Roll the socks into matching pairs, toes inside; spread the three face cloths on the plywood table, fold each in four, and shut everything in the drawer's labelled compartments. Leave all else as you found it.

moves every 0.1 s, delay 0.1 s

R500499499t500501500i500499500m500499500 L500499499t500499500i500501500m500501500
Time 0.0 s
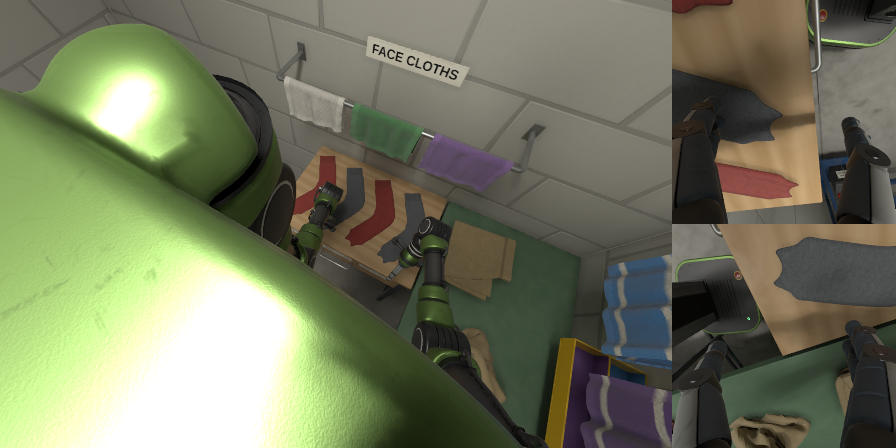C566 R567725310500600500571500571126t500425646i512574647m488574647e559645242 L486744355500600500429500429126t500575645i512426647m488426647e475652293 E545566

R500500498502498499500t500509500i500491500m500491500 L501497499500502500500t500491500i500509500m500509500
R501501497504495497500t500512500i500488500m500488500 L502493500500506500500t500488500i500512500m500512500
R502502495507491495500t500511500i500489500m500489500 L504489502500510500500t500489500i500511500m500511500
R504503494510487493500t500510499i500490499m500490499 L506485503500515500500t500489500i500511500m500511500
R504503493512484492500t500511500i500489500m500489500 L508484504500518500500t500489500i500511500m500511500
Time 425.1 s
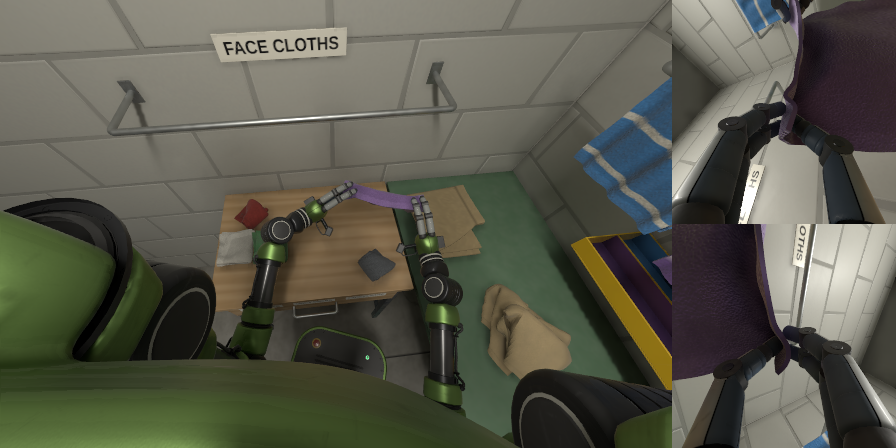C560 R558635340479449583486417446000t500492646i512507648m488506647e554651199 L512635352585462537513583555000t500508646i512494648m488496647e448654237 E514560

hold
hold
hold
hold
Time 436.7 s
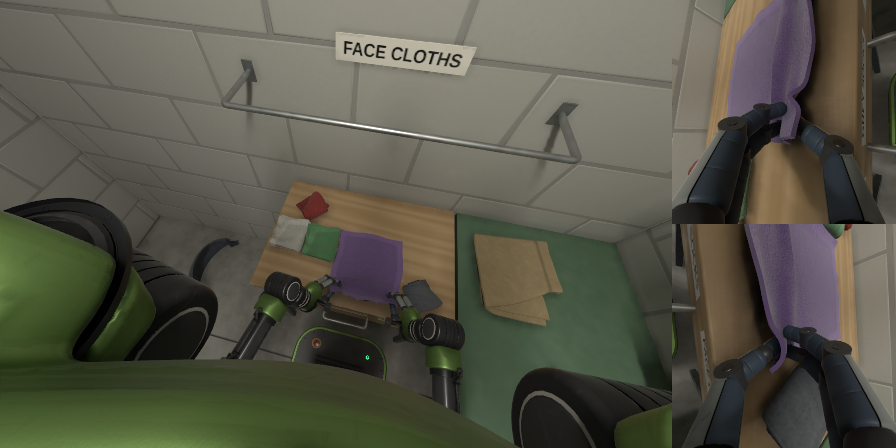C560 R547703294476563574516428567000t500492646i512508648m488505647e548641181 L499703305566558547484572433000t500508647i512495647m488496647e430643214 E514560

hold
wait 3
R500501501 L501500501
hold
hold
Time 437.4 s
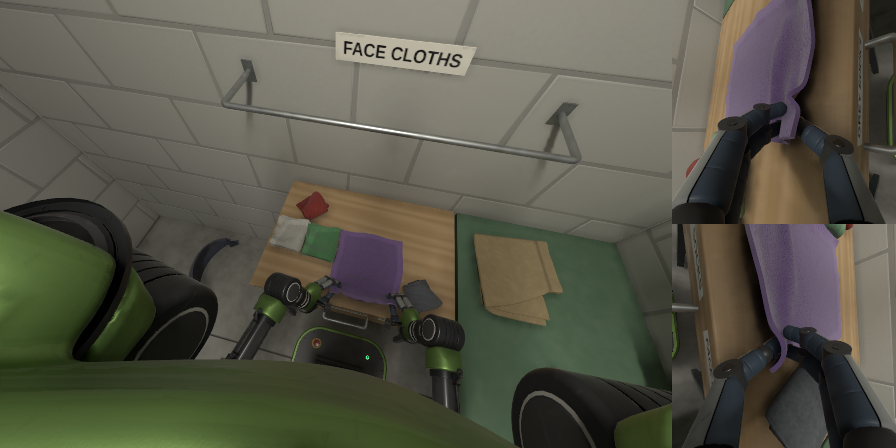C560 R547703293476563574516428567000t500492646i512508648m488505647e548641181 L499703305566558547484572433000t500508647i512495647m488496647e429643214 E514560

hold
R501499501t500528483i500476487m500479488 L500500501m500522487
R501499502t500520489i500484491m500486492 L500499503t500478487i500515492m500514491
R501498503t500503496i500498496m500500497 L501498504t500496495i500500497m500499497
R501498504t500491499i500508498m500510499 L501498504t500508498i500490499m500488499
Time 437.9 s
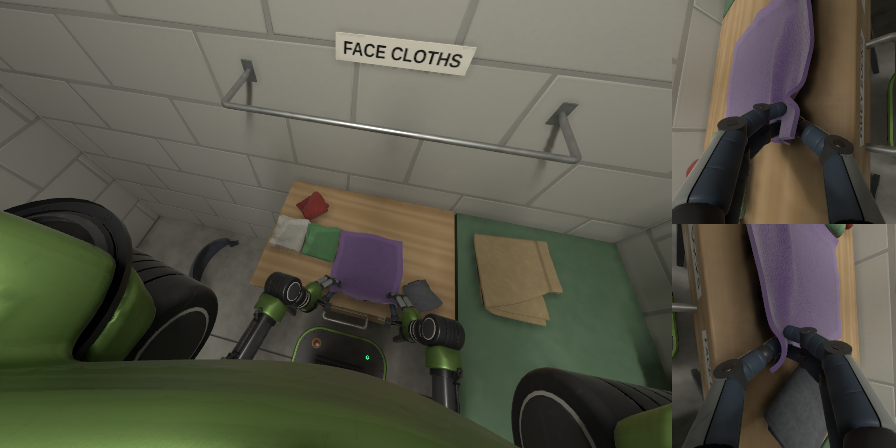C560 R547703294476563574516428567000t500493645i512508648m488506647e548641181 L499703306566558547484572433000t500508646i512494647m488496647e430643214 E514560

R501497504t500488500i500509499m500512500 L501498503t500511499i500488500m500486500
Rt500488501i500510500m500512500 L500498502500499501500t500512501i500488501m500486501
R502498500498502498500t500494501i500505501m500506501 L499498501500496504500t500506501i500494501m500493501
R504498498497504497500t500499500 L496498500500493508500t500501500i500499500m500499500
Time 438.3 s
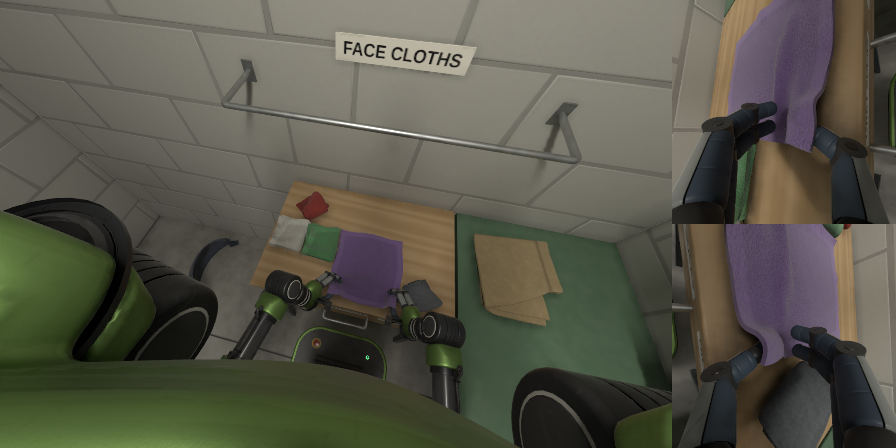C560 R548703296477563574517428567019t500481645i512517646m488517646e548643183 L501703308566559547483572433019t500519645i512483646m488482646e431645217 E514560

R508498496497505495500t500501500i500499500m500499500 L491498499501491510500t500499500i500501500
R512499493497505495500i500499500m500499500 L487498499501489511500
R514499491497505495500 L484498499501489511500m500501500
R515499491497505495500 L483498498501490510500
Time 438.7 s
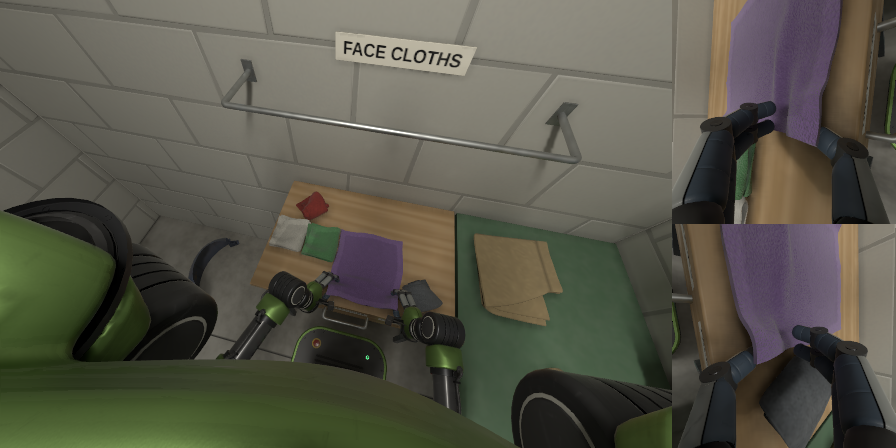C560 R551703294483566573517429569019t500481645i512517647m488518646e550642182 L498703308556564552483571432019t500519645i512483646m488482646e425644218 E514560

R514499492497504496500 L485499498501492508500
R511500493498503497500 L487499498501494506500
R507500495 L492500500500496504500
hold
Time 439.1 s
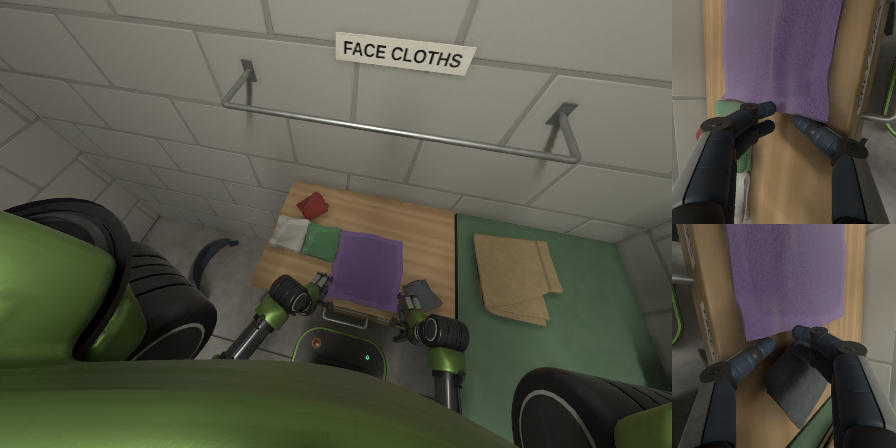C560 R554702291489569571516431570019t500482645i512517647m488517646e547640180 L491701306542569559483570430018t500518645i512483646m488483646e420642217 E514560

hold
hold
hold
R500499500500497498500t500494500i500506500m500506500 L501499500502504501500t500506500i500494500m500494500
R499498500501493497500 L501498499503508502500
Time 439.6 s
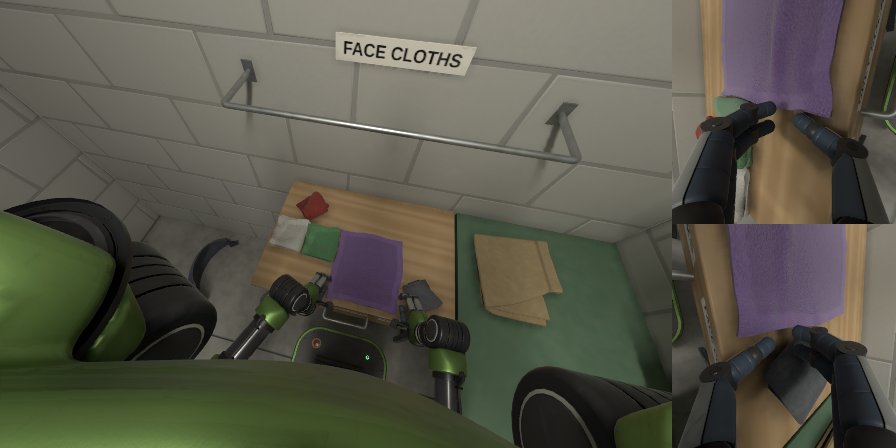C560 R555702290490570571516431570019t500482645i512517647m488517646e546640180 L491702306540570559483569430018t500518645i512483646m488483646e419642217 E514560

R499497501502488495500m500505500 L501497500505513503500
R499496502503485494500 L501496500506516503500
R499496502504482493500 L501496500507518504500
R499496501504481493500 L502496500508519504500
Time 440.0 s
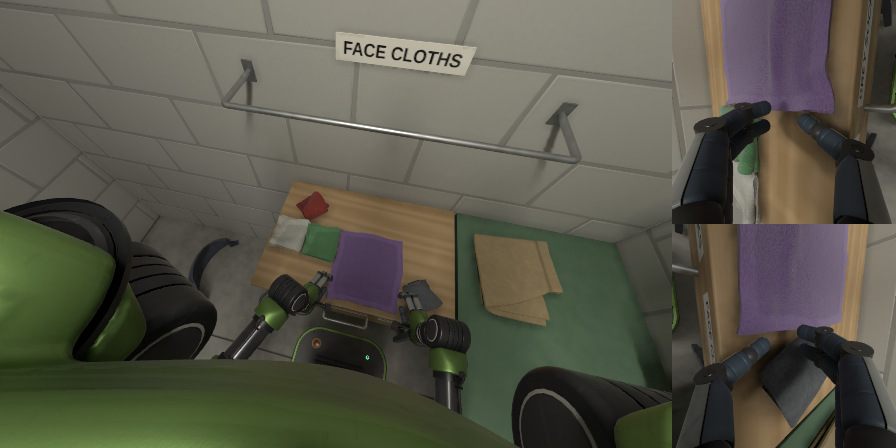C560 R555701290486569571508429570030t500476645i512522647m488523647e546640180 L491701306545568558475571435029t500524645i512478646m488478646e420641216 E514560

R499496501504481493500 L502496501508520504500
R499496501504481492500 L502496501508520504500
R498496501504481492500 L502496500508520504500
R498497501504481492500 L502497500508520504500
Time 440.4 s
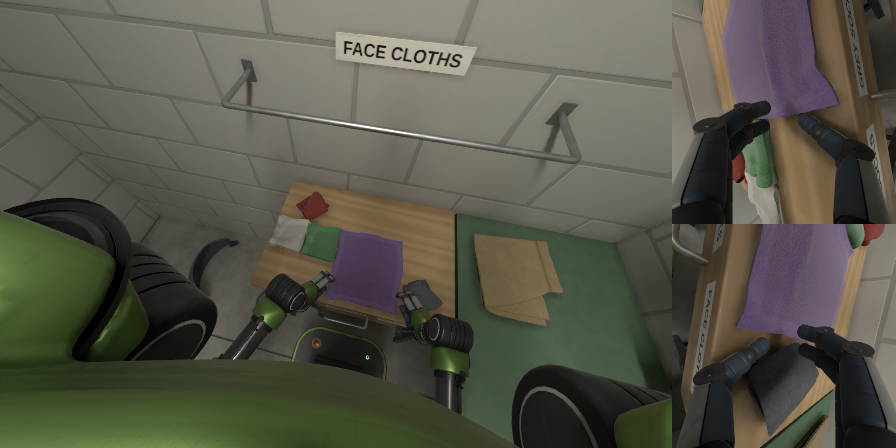C560 R554699291476567570487426566030t500476645i512523647m488523647e544640181 L492699306554566552459575449030t500524645i512477646m488477646e421641215 E514560

R498497501503481492500 L502497500507520505500
R498498501503481492500 L502497500507520505500
R499498501503481492500 L502497501507519505500
R499498501503481492500 L502498500507519505500
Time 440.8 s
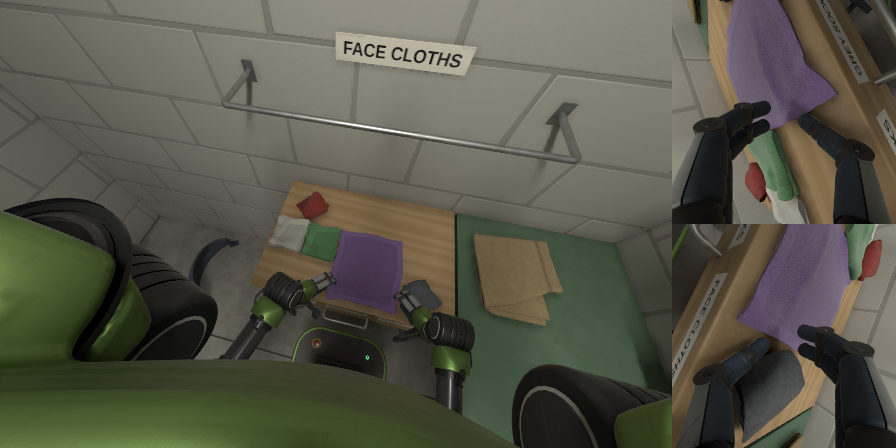C560 R553698291466567566463426556030t500476645i512523647m488523647e544640181 L493698306563565543443576469030t500524645i512477646m488477646e423641214 E514560

R499497501502480492500 L502498500507519506500
R498497502502480492500 L502498500507520506500
R498497502502480492500 L502497500507520506500
R498498501503481492500 L502498500507520506500
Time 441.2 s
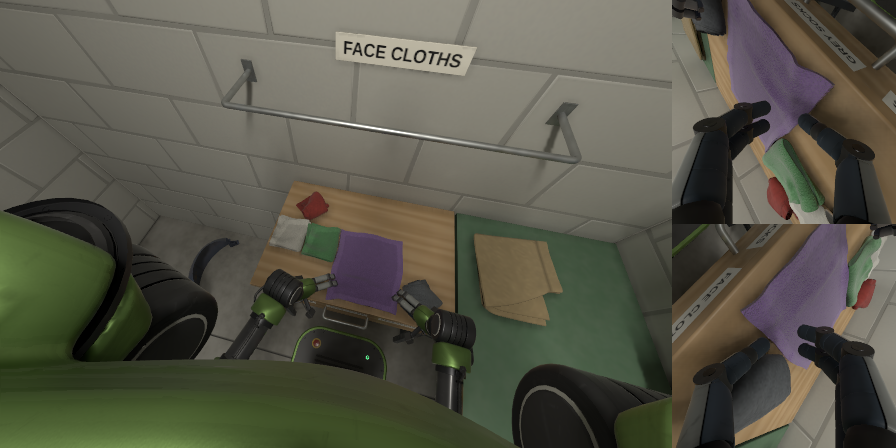C560 R552697291458569559445429544030t500476645i512523647m488523647e544642183 L493697305568566534434574489030t500524645i512477646m488477646e425642214 E514560

R498499500503481492500 L503498499507519506500
R497499500503481491500 L503499499507519506500
R497499501502481491500 L503499500507519506500
R497499501502480491500 L503499500507519507500
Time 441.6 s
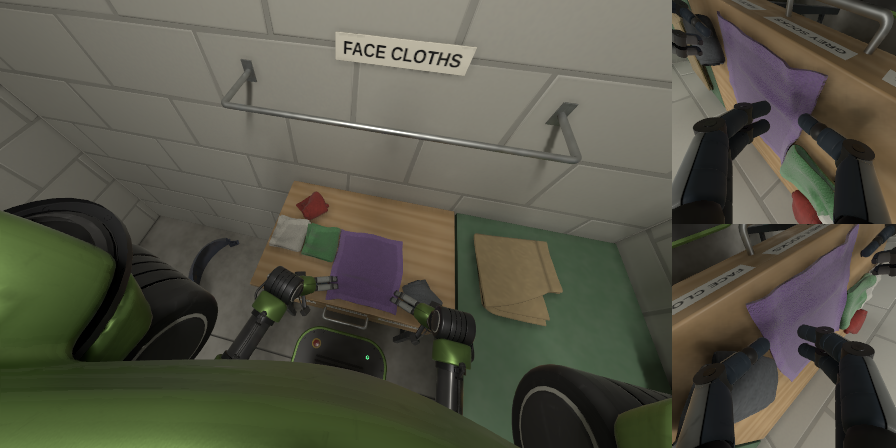C560 R553698292453571553433433530030t500476645i512523647m488523647e545643185 L496698306570568524429570509030t500524645i512477646m488477646e426644217 E514560

R498499501502480491500 L502500500507519508500
R498500501502481490500 L502500499507519508500
R497500501501481490500 L502500499507519508500
R497500500501481490500 L503500499507519507500
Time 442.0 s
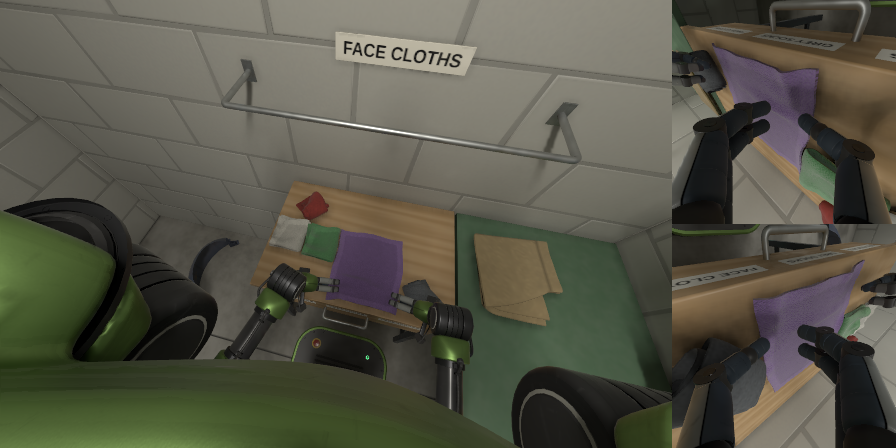C560 R552698292450575542420441509030t500476645i512523647m488523647e548644186 L496698306568573513428561533030t500524645i512477646m488477646e426645219 E514560

R497500500501481491500 L503500499506519507500
R497500500502481491500 L503500499506519508500
R497500501502481491500 L503500498506519508500
R497500500502481490500 L503500498507519508500
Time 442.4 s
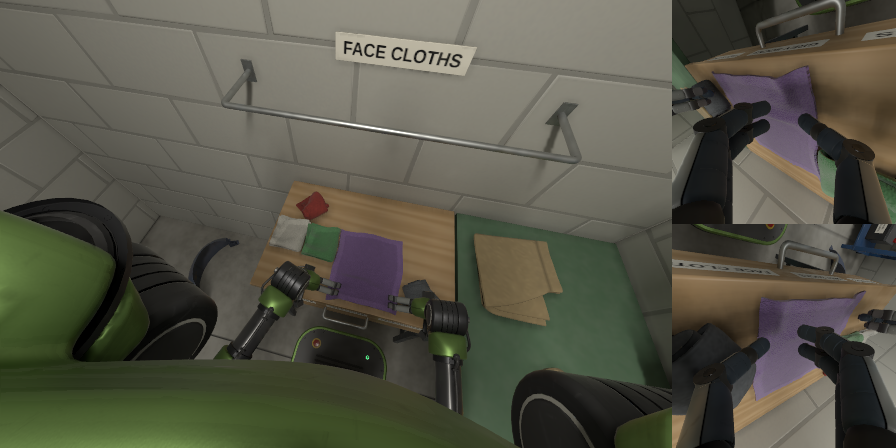C560 R551698292450580532414450490030t500476645i512523647m488523647e551645187 L497698305563578504433552553030t500524645i512477646m488477646e426646222 E514560

R497500500501481490500 L503500498507519508500
R496500500501481490500 L503500498507518509500
R496501500501481489500 L503500498507518509500
R496501500501481489500 L503501498507518510500
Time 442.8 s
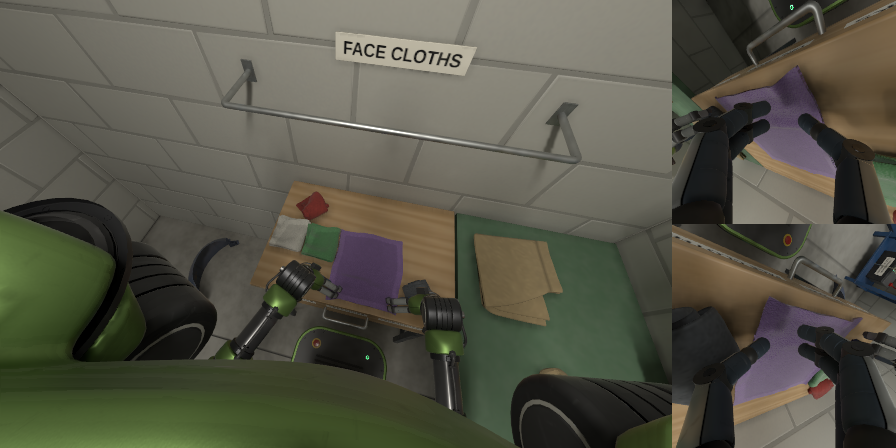C560 R550698292453586523413461470030t500476645i512523647m488523647e555646188 L498698304555583497442541571030t500524645i512477646m488477646e425647226 E514560

R496502499501481489500 L503502498507518510500
R496502499501481489500 L503502497506518510500
R496502499501481489500 L503502497506518509500
R496502499501482489500 L503502497507518509500
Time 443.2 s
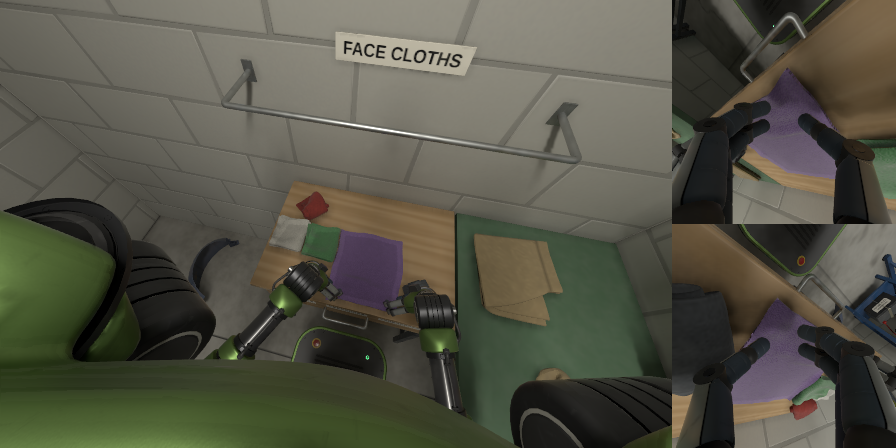C560 R549699291460590515417471453030t500476645i512523647m488523647e560647189 L499699304546589494453530583030t500524645i512477646m488477646e423648230 E514560

R496503499501482489500 L503503497507518510500
R496503499501482489500 L503503497507518510500
R495503499501482489500 L503503496507517511500
R495504498501482488500 L503503496507517511500
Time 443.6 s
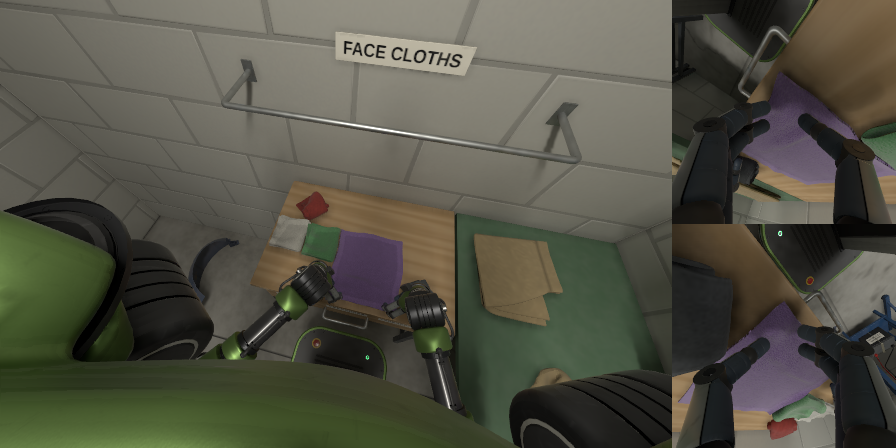C560 R547700291471595508427483434030t500476645i512523647m488523647e564647190 L500700303532594493471517594030t500524645i512477646m488477646e422649234 E514560

R495504498502482488500 L503504496507517511500
R495504498502482488500 L503504496507517511500
R496505497501482488500 L503505496507517511500
R496505497501483488500 L503505496507516511500
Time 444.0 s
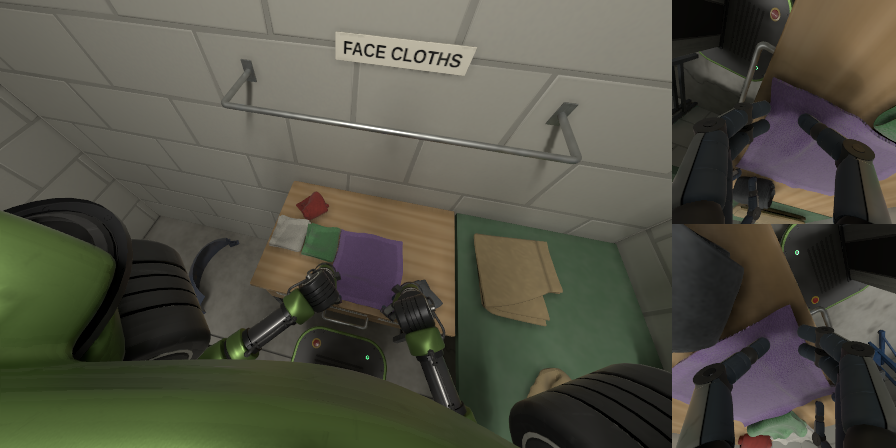C560 R546702290483598504441493419030t500476645i512523647m488523647e570647191 L500701301519598496488507599030t500524645i512477646m488477646e420650239 E514560

R496505498501484488500 L503505496507515511500
R495504498501485489500 L503504496506514510500
R496504498501488491500 L502503497505512508500
R497503498501491494500 L501503497504509506500
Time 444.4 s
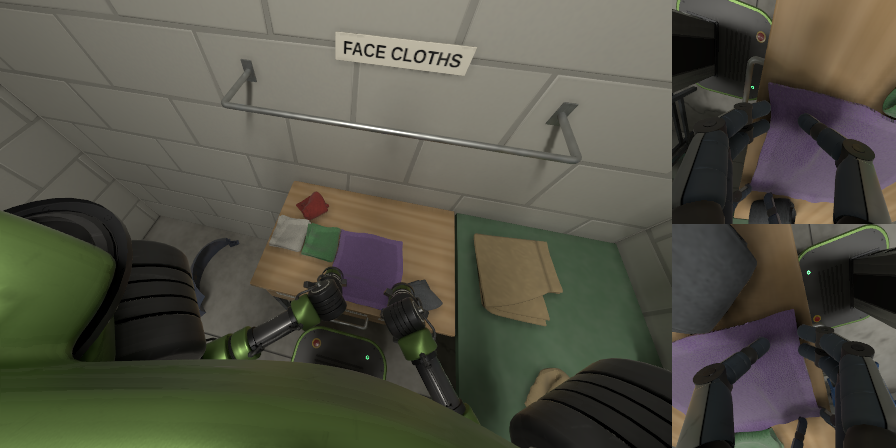C560 R545703289496600503457501410030t500476645i512523647m488523647e575647193 L501703300506600501506498600030t500524645i512477646m488477646e420651244 E514560

R499502499501494496500
R499500499
hold
hold
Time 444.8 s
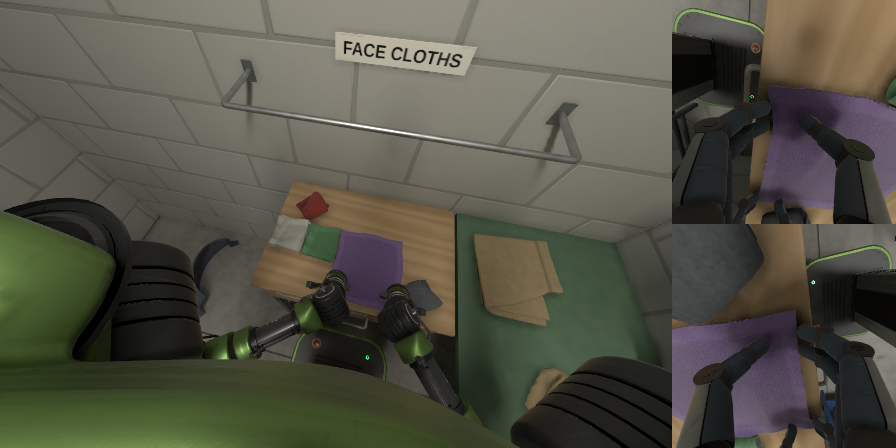C560 R544704289502600504465504406030t500476645i512523647m488523647e578647194 L501704300501600505514495599030t500524645i512477646m488477646e419651245 E514560

R500500500
hold
R500502500499500501500 L500501500499500500500
R500505500498500501500 L500504499498500500500
R500507499 L500507498
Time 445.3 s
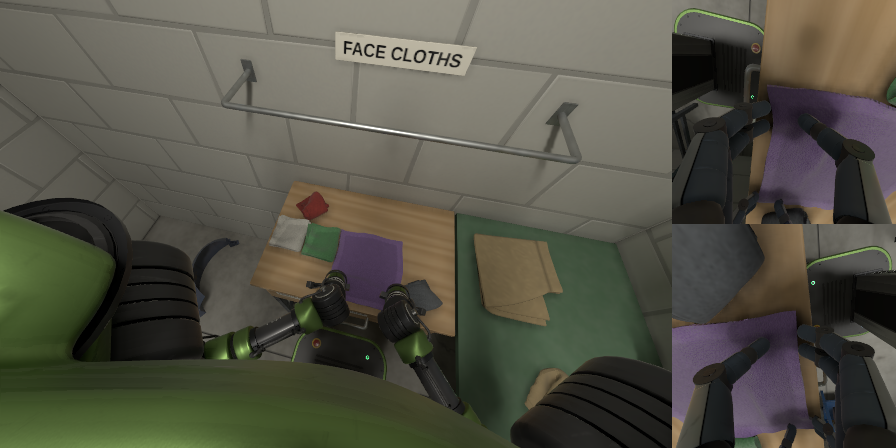C560 R544704289502600504466504406030t500476645i512523647m488523647e578647194 L501704300501600504514496599030t500524645i512477646m488477646e419651245 E514560

R500508499499500501500 L500508498
R500507499 L500507499
R500505500
Rt500500501
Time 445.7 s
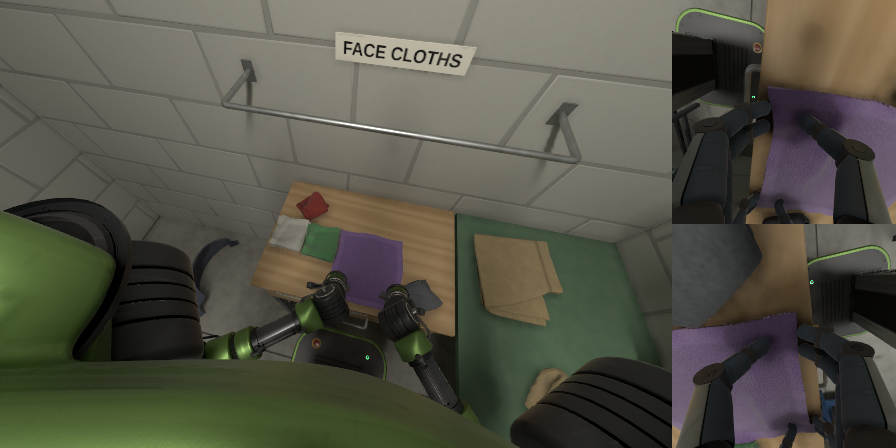C560 R545706289501600503466503406030t500476645i512523647m488523647e577647194 L501706299501600503514497599030t500524645i512477646m488477646e420651245 E514560

L500501499t500500501
R500502499
Lt500499501
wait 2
Rt500504500i500495500m500495500 L500502500t500494500i500504500m500505500
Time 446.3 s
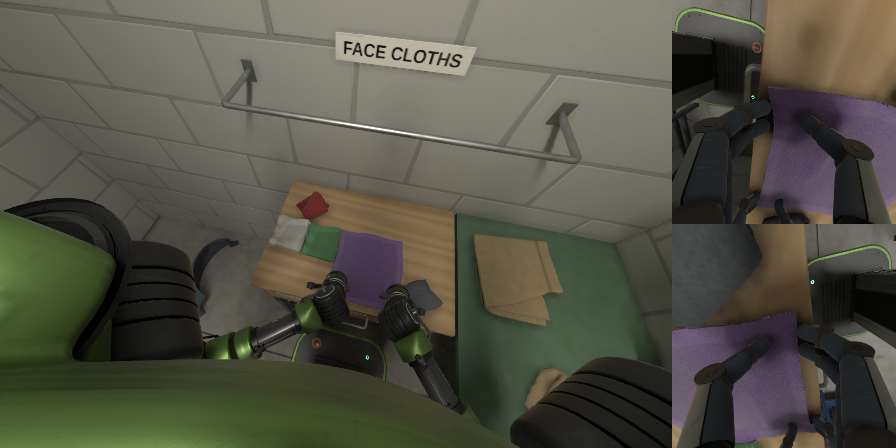C560 R545706289501600503465503406030t500476645i512523647m488523646e577647194 L501706299501600503514497599030t500524646i512477646m488477646e420651245 E514560

R500502500 L500502502
R500503501t500505500i500495500 L500502503i500504500
R501503502500500499500t500505500i500495500m500495500 L500502503t500494500i500505500m500505500
R501502502i500495500m500495500 L500502503500501500500t500494500m500505500
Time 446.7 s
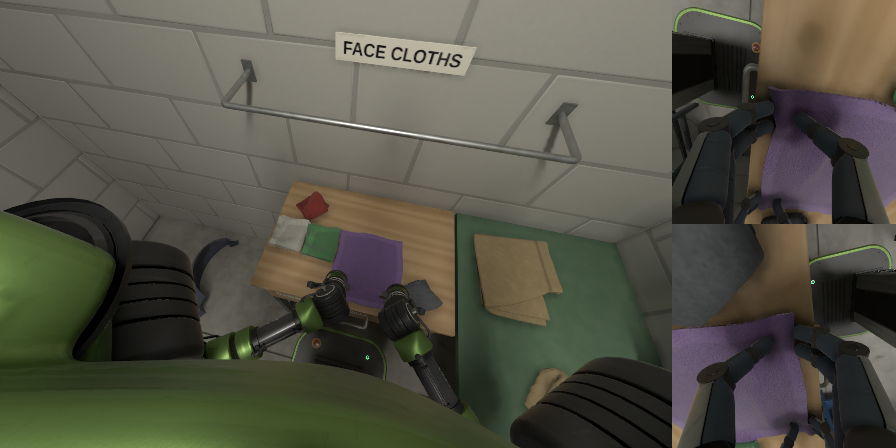C560 R545706290501600503466503406022t500479645i512519647m488519646e577647194 L501706300501600503514496599021t500519646i512481646m488481646e420651245 E514560

R501502502501500499500t500504500i500495500m500495500 L500502503501501500500i500505500
R501502502502500499500t500504500i500495500m500495500 L500502503502500500500t500494500i500505500m500505500
R501502503503500499500t500504500i500495500m500495500 L500502503503500500500t500495500i500505500m500505500
R501502503504500499500t500504500i500495500m500495500 L500502503504500500500t500495500i500505500m500505500
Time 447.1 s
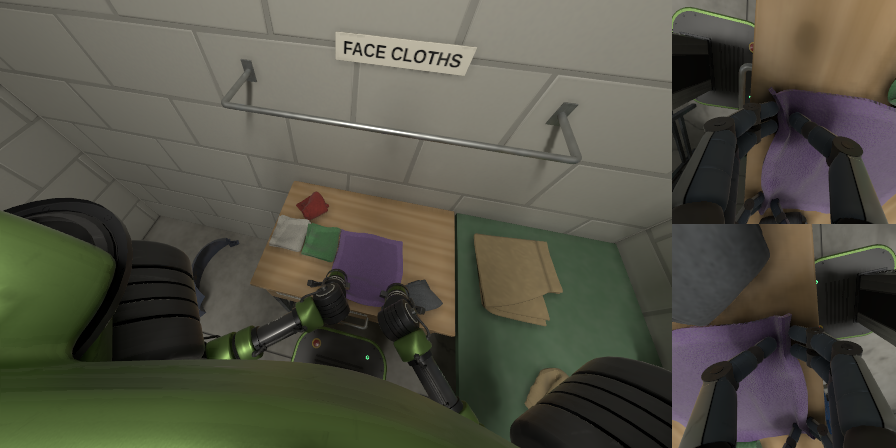C560 R545706291502600505466505406013t500483645i512514647m488514647e577647195 L502706301501600505515495599012t500514646i512485646m488486647e420651245 E514560

R501502503504500498500t500504501i500495500m500495500 L500502503505500499500t500495500i500505500m500505500
R501502502505500498500t500503501i500495500m500495500 L500502502505500499500t500495500i500505500m500505500
R501503502505500498500t500504501i500495500m500495500 L500502502506500499500t500495500i500505500m500505500
R501503501505500498500t500505500i500494500m500495500 L500502501505500499500t500497500i500506500m500506500
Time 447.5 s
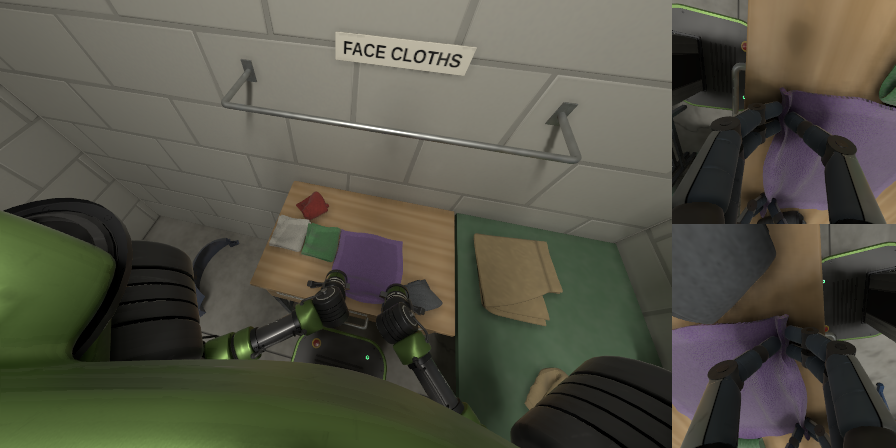C560 R544705291504599510467511406004t500488645i512509647m488509647e578646194 L500705301502599510513490599002t500509646i512490647m488491647e418650244 E514560

R501503500504500498500t500506500i500494500m500494500 L500502501504500500500t500500499i500507499m500507499
R501503500503500499500t500501499i500493499m500493499 L500502501503500500500t500500499i500507499m500508499
R501503501t500504499i500497499m500497499 Li500508499m500508499
R501503501t500514494i500489495m500489495 L500502501t500487495i500509496m500509496
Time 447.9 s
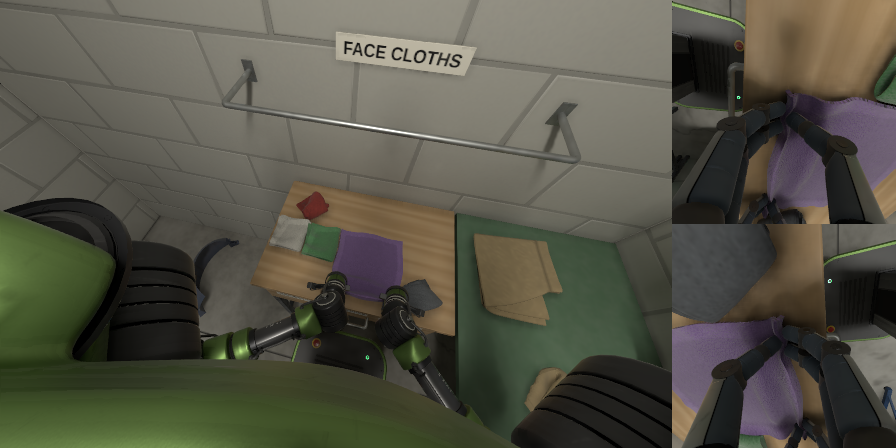C560 R544705292505599515467516407000t500488647i512506648m488505648e581645194 L501705302502599516513484598000t500511646i512494648m488494648e417649245 E514560

Rt500525488i500482491m500483491 Lt500477488i500515491m500516491
Rt500530482i500477487m500477487 Lt500469482i500521487m500522487
hold
Lm500521488
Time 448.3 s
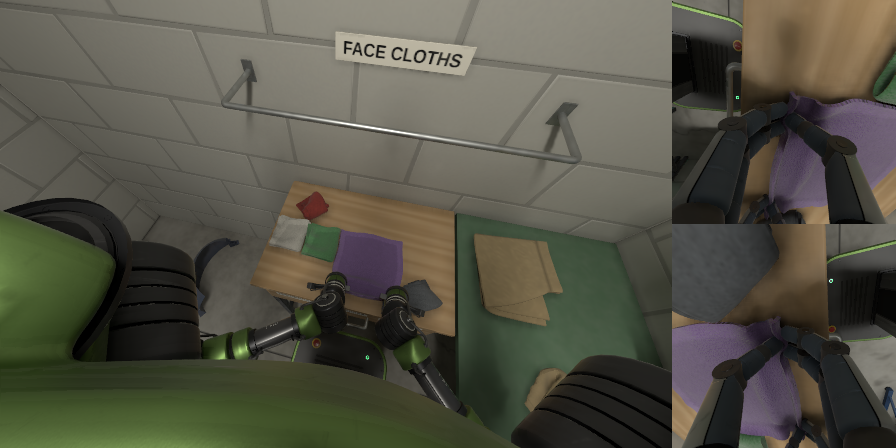C560 R546706292506599516466517407000t500491646i512505647m488504647e581646194 L502706303502599516514484598000t500509645i512496647m488496647e417650247 E514560

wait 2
R500498500496499501500 L500498501496501501500
R501495501492498502500 L500495502492501501500
R501490503486498504500 L500490504486502502500
R502486506483497505500 L501486506482502503500
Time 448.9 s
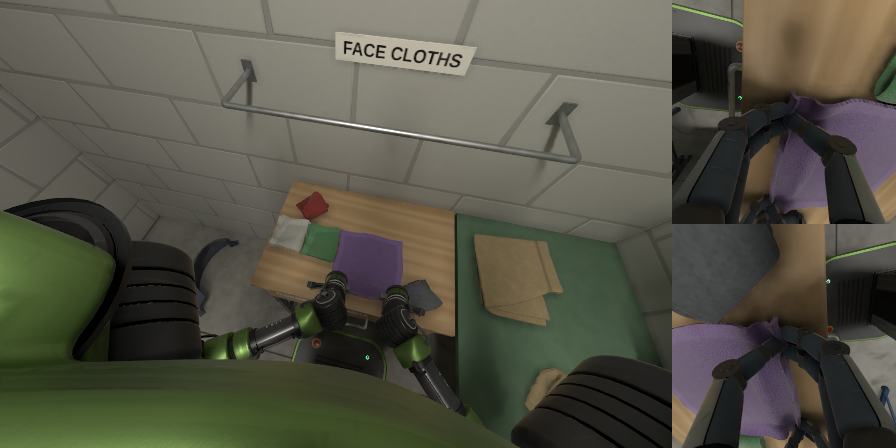C560 R546706292505599512467513407000t500491646i512505647m488504647e579646194 L502706303502599513515487598000t500509645i512496647m488496647e419651246 E514560

R502483509481497506500 L502483508480503503500
R502482511480497507500 L503482511480503503500
R503482516481499507500 L503481515481501503500
R504481520483500506500 L504481520483499503500
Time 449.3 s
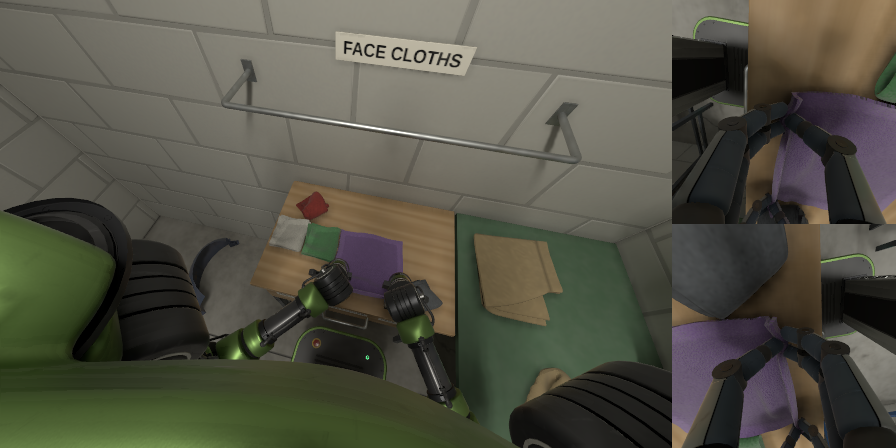C560 R546701294498600492469491405000t500492645i512505647m488504647e568651200 L502701305498600491518509598000t500509645i512496647m488496647e429654244 E514560

R506482524484501505500 L505482524483498503500
R507483527484502505500 L506484527484498503500
R507486529484503505500 L507487529483498503500
R507490530483503506500 L507490530483498503500
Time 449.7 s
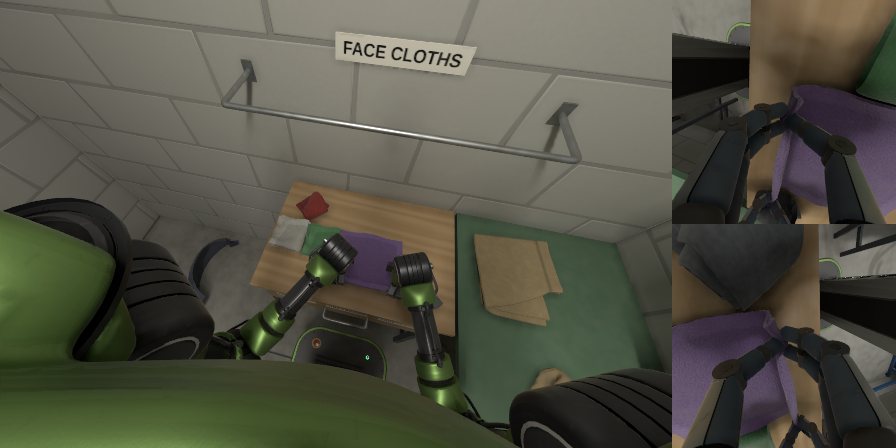C560 R548695301491596473470471409000t500492645i512505647m488504647e560656217 L504695311496596471516529594000t500508645i512496647m488496647e444657252 E514560

R507493532483503506500 L507493532483497503500
R508495533483503506500 L506494533483497503500
R508496533483503506500 L506496533482497503500
R508497532484503506500 L506497532483497502500
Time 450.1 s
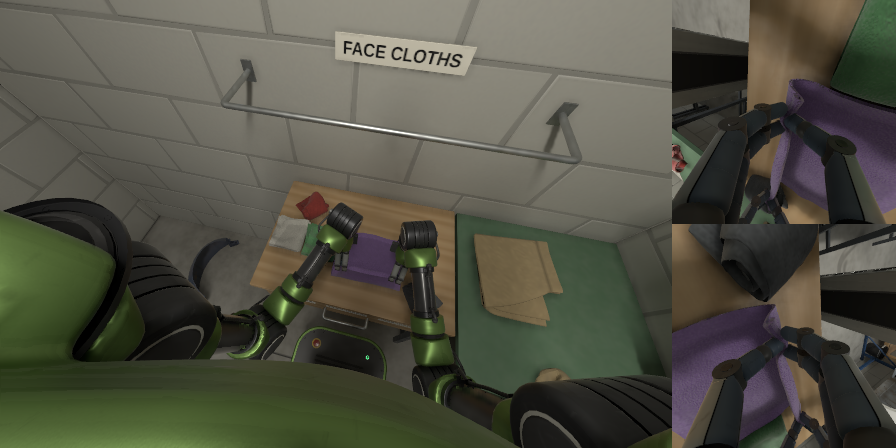C560 R550693311483588455469452418000t500492645i512505647m488504647e557657238 L506692321494588453512548587000t500508645i512496647m488496647e457657266 E514560

R508499532486503506500t500527484 L506499531485497502500
R508502531488502505500 L506502530487498501500
R507506529489502504500 L507506529488498501500
R506509528490502504500 L506509529489498501500
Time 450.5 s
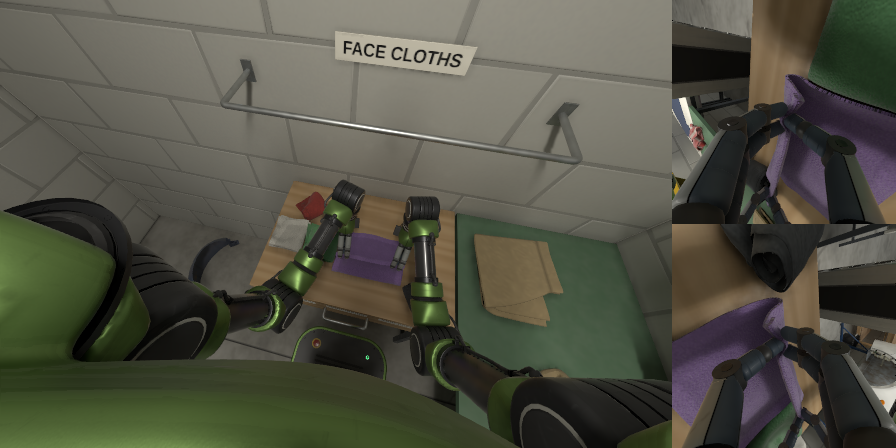C560 R552692321476577441471436429000t500492645i512505647m488504647e558654257 L508692331493577437508564577000t500508645i512496647m488496647e465653281 E514560

R506511528490502504500 L506511528489498501500
R507512527491502504500 L505512527490498501500
R506512524492501504500 L505512524491498501500
R505511521493501503500 L504511521493499501500
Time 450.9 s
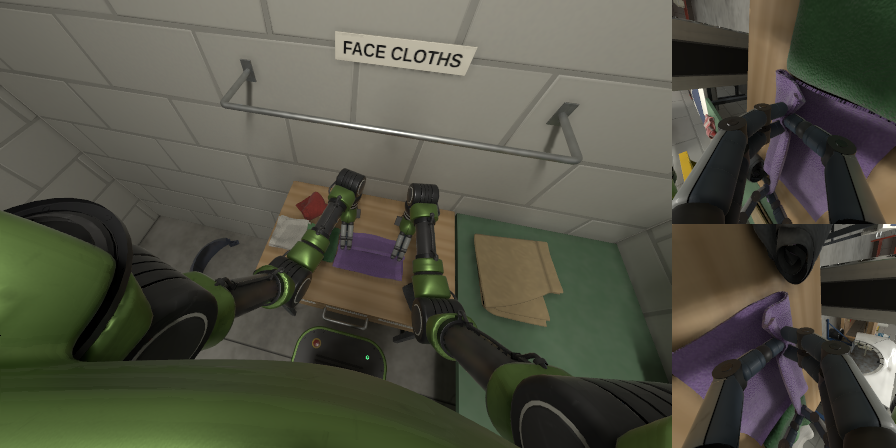C560 R554696331471567432473426438000t500492645i512505647m488504647e560648271 L510695341494567426505574567000t500508645i512495647m488496647e471647294 E514560

R505510519495501502500 L504510519495499500500
R504509518497501501500 L504509518497500500500
R504509517498500501500 L504509517498500500500
R503509516 L503509516498500500500
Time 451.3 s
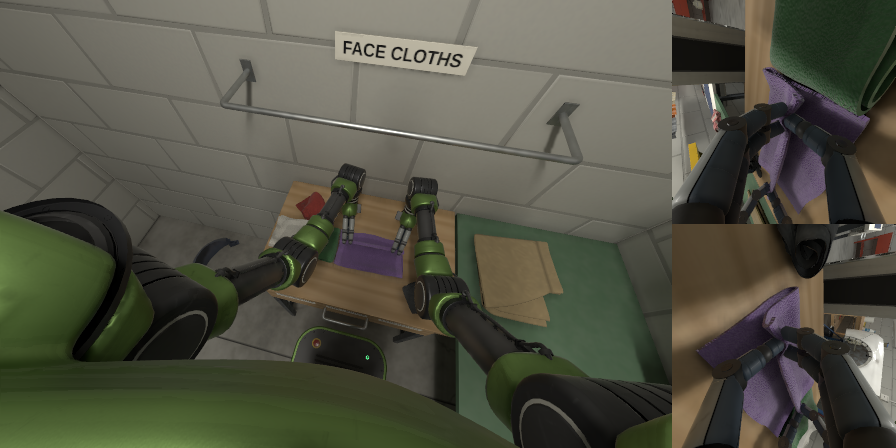C560 R556699337468561428475421444000t500492645i512505647m488504647e562642282 L512699348494562421504579561000t500508645i512495647m488496647e475641304 E514560

R503509514499500501500 L503509514
R503508512 L502508512499500500500
R502506508499500500500 L502506508499500500500
R501504505499500500500 L501504505
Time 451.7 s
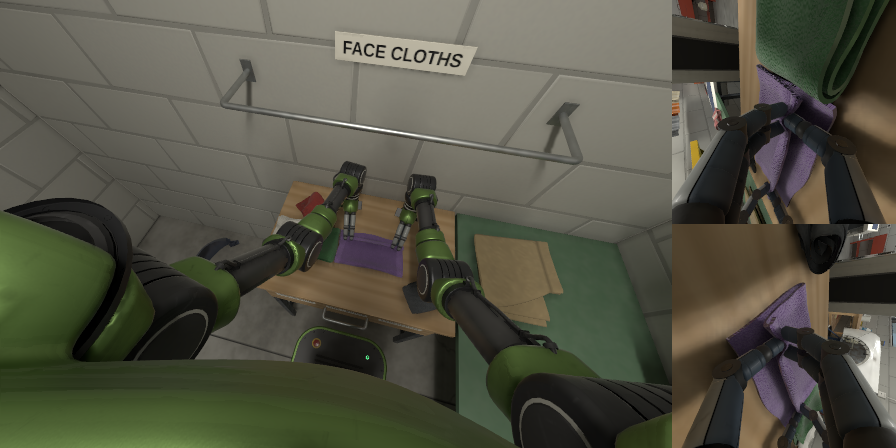C560 R557702342468559426476420446000t500492645i512505647m488504647e563636290 L513702352494560420504580560000t500508645i512495647m488496647e478635312 E514560

hold
R500500501
hold
hold
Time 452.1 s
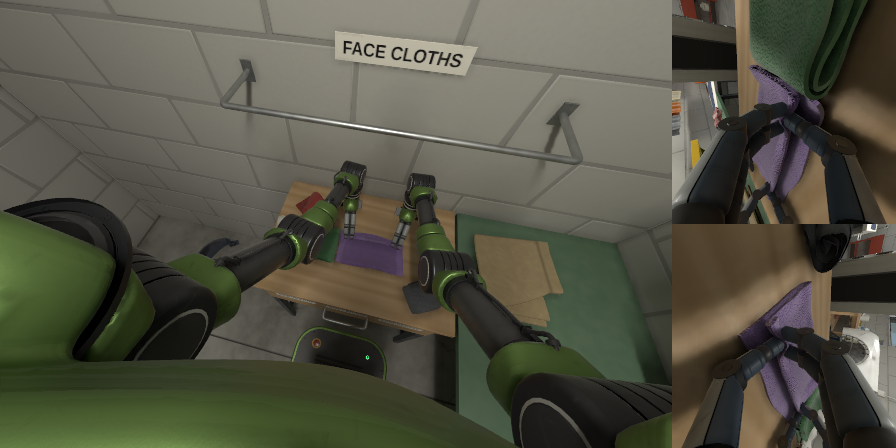C560 R557704344467558426476419447000t500492645i512505647m488504647e563633293 L513704354494559419504581559000t500508645i512495647m488496647e479633314 E514560

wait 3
R499499498
L499499498
hold
R500498498
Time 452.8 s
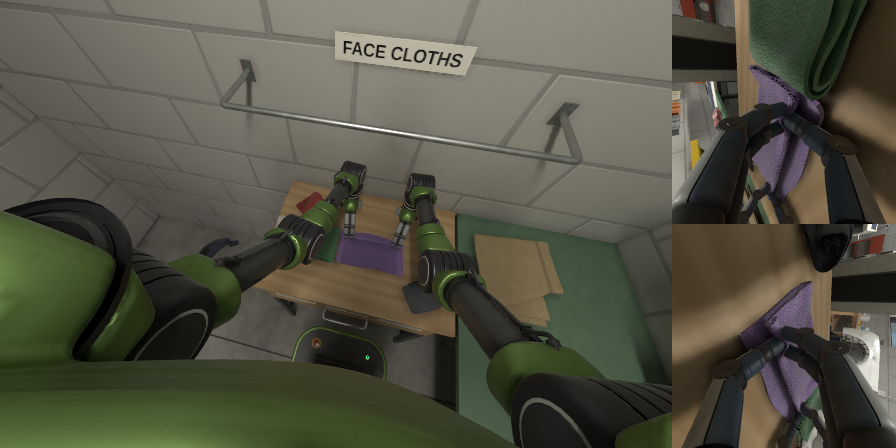C560 R557704344467559426476419447000t500492645i512505647m488504647e563634293 L514704354494559420504581559000t500508645i512495647m488496647e479633314 E514560

hold
R500499498
hold
Rt500526484i500479488m500479488 L499499498t500473484
R499498497501500500500t500518489i500487492m500487492 L499498497t500482490i500512493m500513493
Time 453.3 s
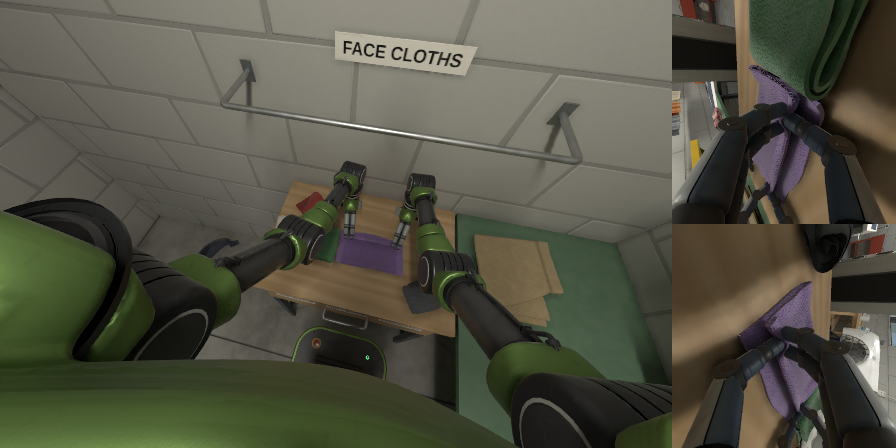C560 R557704344467559426476419447000t500492645i512505647m488504647e563634293 L513704354494559419504581559000t500508645i512495647m488496647e479633314 E514560

R498496496502500499500t500501497i500503498m500503498 L499496495501500500500t500499498i500497498m500497498
R498495494503500499500t500488501i500514500m500514500 L499495494503500500500t500511501i500486500m500486500
R498494494504500498500t500486501i500516500m500516500 L498494493504500499500t500514501i500485500m500484500
R498495494504500498500t500485502i500515501m500515501 L498494493505500499500t500515501i500486500m500485500
